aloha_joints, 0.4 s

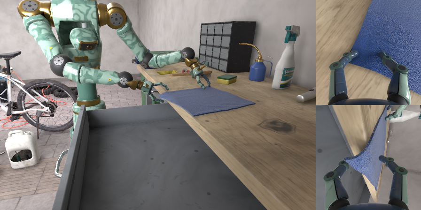R joints 42 -17 -85 59 34 -13 3, 297 332 905, 21 91 -35, 8 34 94, 45, tips 0 -34 97, 0 22 97. L joints -17 31 48 99 38 -66 87, 265 539 913, 55 34 -77, 53 -85 0, 33, tips 0 22 97, 0 -22 97. Torso joints 450. Camera 1056 104 1152, -91 24 -35, 25 97 0
[-0.292, 0.541, 0.841, 1.736, 0.665, -1.144, 1.526, 0.39, 0.000, 0.022, 0.097, 0.000, -0.022, 0.097, 0.725, -0.296, -1.478, 1.037, 0.599, -0.222, 0.057, 0.55, 0.000, -0.034, 0.097, 0.000, 0.022, 0.097, 0.450]

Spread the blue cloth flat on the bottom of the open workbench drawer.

[-0.292, 0.540, 0.839, 1.732, 0.664, -1.140, 1.523, 0.39, 0.000, 0.022, 0.097, 0.000, -0.021, 0.096, 0.725, -0.288, -1.473, 1.052, 0.596, -0.230, 0.058, 0.46, 0.000, -0.035, 0.097, 0.000, 0.014, 0.097, 0.450]
